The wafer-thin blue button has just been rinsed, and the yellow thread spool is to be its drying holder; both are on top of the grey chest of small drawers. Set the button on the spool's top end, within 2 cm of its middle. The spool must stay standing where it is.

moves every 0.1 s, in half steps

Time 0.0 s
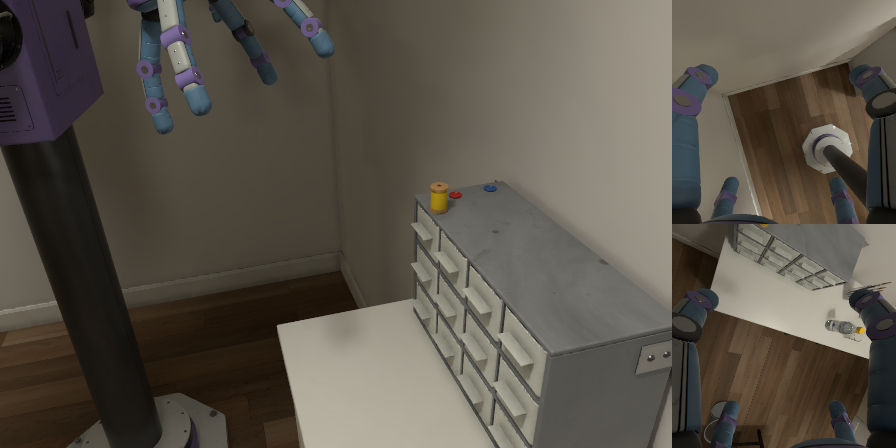C528 R468538410536592481481487403195t500390679i609500679m500609679r391500679 L437540648535593499564475427195t500610679i610500679m500390679r390500679

hold
Ri503500499r497500499
Ri513500494r487500494
Ri523500489r477500489
Ri526500486r474500486
Ri522500486r478500486
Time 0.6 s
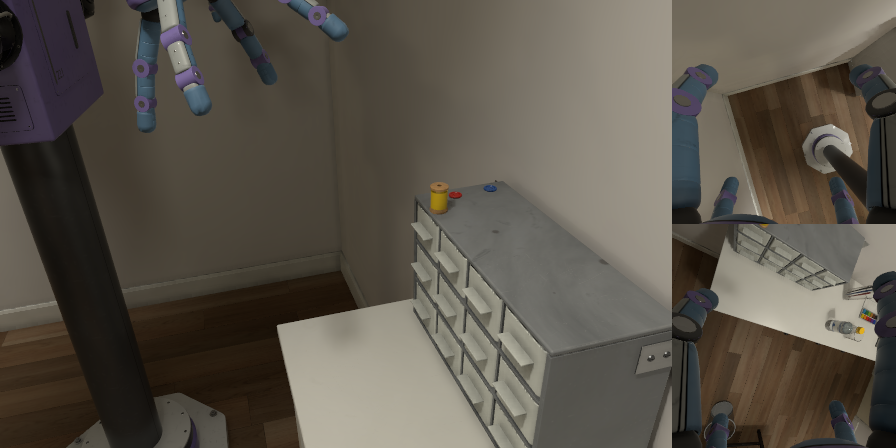C528 R468538410536592481481487403195t500390679i634500667m500609679r366500667 L437540648535593499564475427195t500610679i610500679m500390679r390500679

Ri515500488r485500488
Ri509500492r491500492
hold
Rt500501500m500499500
R510504501506502498500t500512500m500488500
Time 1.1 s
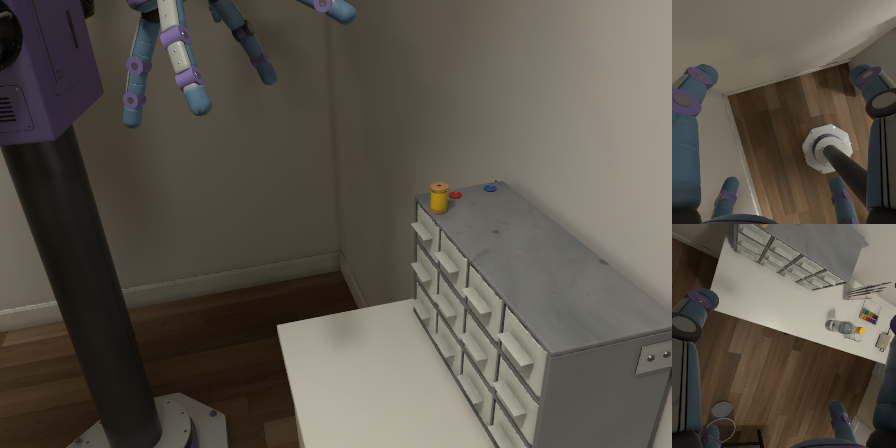C528 R468538410536592482481488403195t500391679i646500657m500608679r354500657 L437540648535593499564475427195t500610679i610500679m500390679r390500679

R527512502518504495500
R548520501532508494500t500511500m500489500
R564526500541512490500t500506499m500490499
R569528501547514489500t500505500m500489500
R570530503551516487500t500505500m500489500
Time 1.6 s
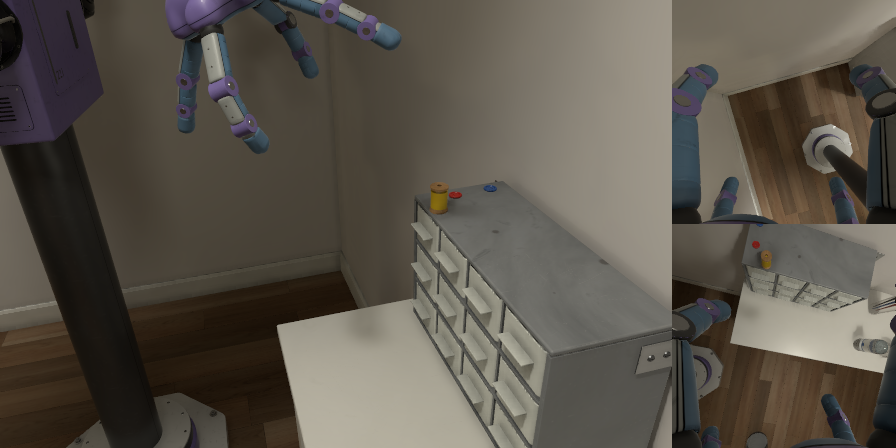C528 R482545412541591509472522407162t500407679i646500657m500589679r354500657 L437540648535593499564475427195t500610679i610500679m500390679r390500679

R572530502550518485500t500507500m500488500
R571530505547518485500t500508500m500489500
R569530504547520485500t500508500m500489500
R567530505547520485500t500508500m500490500
R564530504548522482500t500508500m500495500
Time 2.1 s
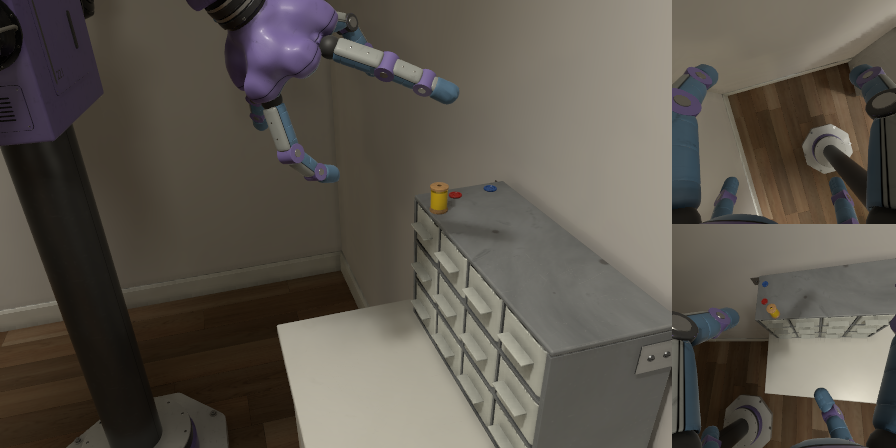C528 R501552414556575537462562431134t500419679i646500657m500573679r354500657 L437540648535594499564475427195t500610679i610500679m500390679r390500679

R560530505545524481500t500508500m500496500
R556530503545524481500t500508500
R552530503545524481500t500497500m500499500
R547528503545526481500t500507499i497500503m500485498r503500503
R542528502543528482500t500504500i501500500m500499500r499500500
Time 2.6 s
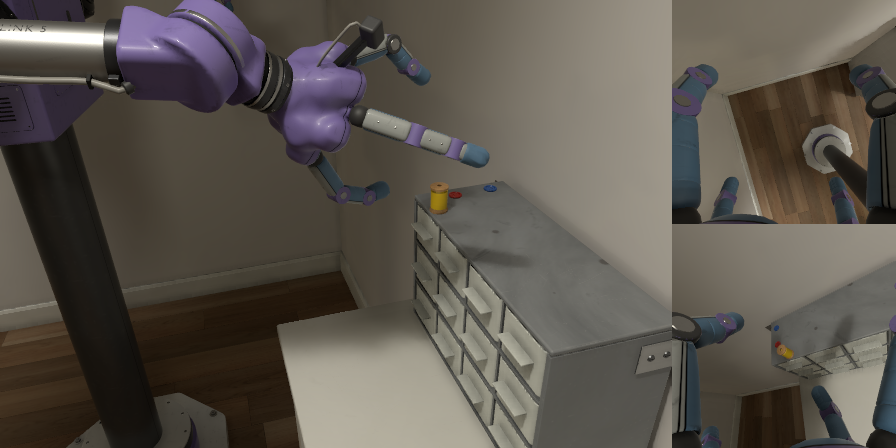C528 R515559415575547547462588472118t500427679i645500658m500565678r355500658 L437540648535594499564475427195t500610679i610500679m500390679r390500679

R537526503541530483500t500505500
R531524504541530483500t500501501i501500499r499500499
R524520504537528484500t500501500
R518514505530524488500
R512510504523520492500
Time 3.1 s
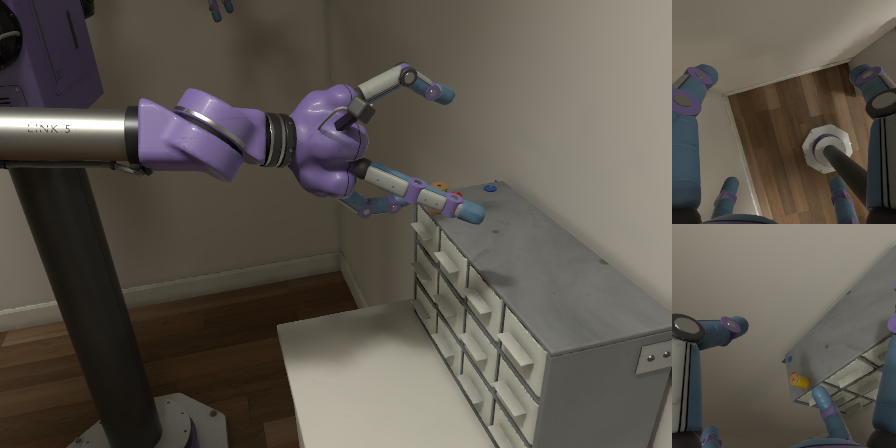C528 R522563415590523538471595510119t500430679i646500658m500569679r354500658 L437540648535594499564475427195t500610679i610500679m500390679r390500679

R508510502522520493500
R507512500523522492500
R506512501525524494500
R503512501527526497500
R503512501529530498500
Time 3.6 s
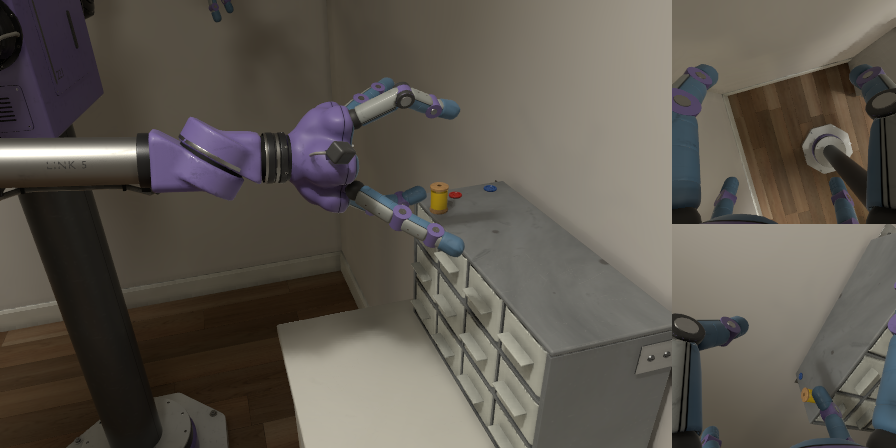C528 R523566415597512522480591537119t500430679i646500657m500569679r354500657 L437540648535594499564475427195t500610679i610500679m500390679r390500679

R503510498534534498500
R504510500536536501500
R506512501538538504500
R505510504538536507500
R504506507538534507500
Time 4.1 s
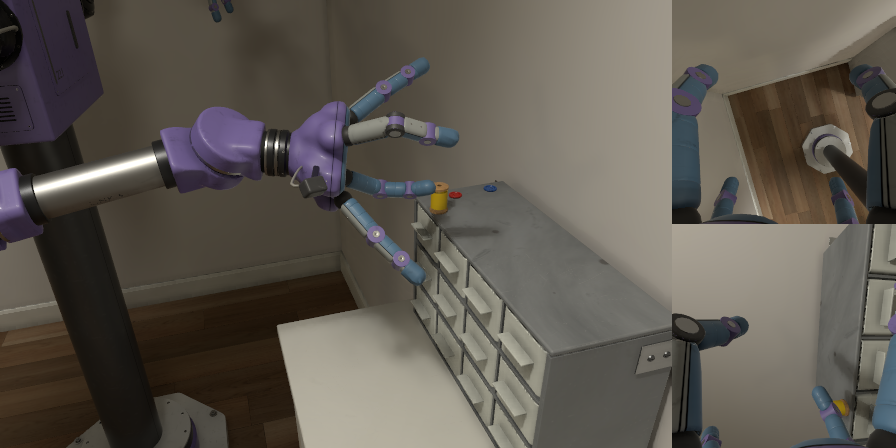C528 R525569414599514494495572569120t500430679i646500657m500569679r354500657 L437540648535594499564475427195t500610679i610500679m500390679r390500679

R507504507537532510500
R510502508537532514500
R514502510538532516500
R515502512538532516500
R516504514537530517500
